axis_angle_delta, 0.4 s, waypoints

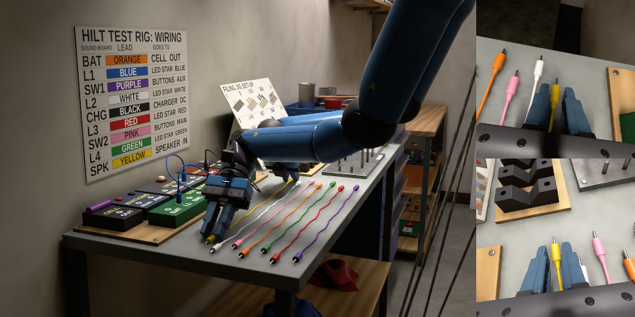R 498 -260 868, 0 -74 -68, -100 0 0, 20. L 498 228 868, 0 74 -67, 100 0 0, 21. Base. Camera 43 1091 1236, 41 -89 -22, -91 -42 -1

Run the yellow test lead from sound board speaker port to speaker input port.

right position: 0.0 0.0 0.0; rotation: 0.41 0.90 0.13 0.1; gripper: 0.0
left position: 0.0 0.0 -0.1; rotation: -0.85 0.52 0.03 0.2; gripper: 0.0
base: 0.0 0.0 0.0
